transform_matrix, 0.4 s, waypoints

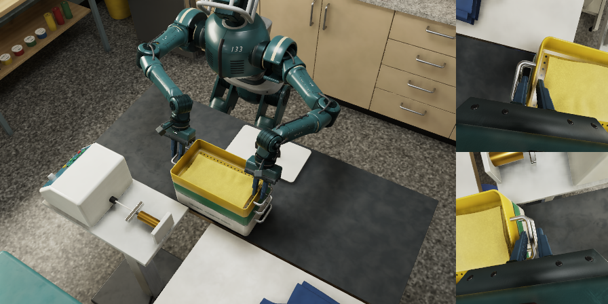R 570 69 164, 34 0 -94, 0 -100 0, 19. L 577 408 172, 34 2 -94, 1 -100 -1, 19. Base. Camera 1308 813 1420, -52 -36 -77, -52 85 -6
right matrix: 0.940 0.001 0.342 0.570 0.000 -1.000 0.004 0.069 0.342 -0.003 -0.940 0.164; gripper: 0.019
left matrix: 0.940 0.005 0.341 0.577 0.000 -1.000 0.015 0.408 0.341 -0.015 -0.940 0.172; gripper: 0.019
base: 0.000 0.000 0.000

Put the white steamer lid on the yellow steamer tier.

right matrix: 0.940 0.002 0.342 0.548 0.000 -1.000 0.004 0.067 0.342 -0.003 -0.940 0.226
left matrix: 0.941 -0.066 0.332 0.540 -0.072 -0.997 0.006 0.401 0.331 -0.029 -0.943 0.231
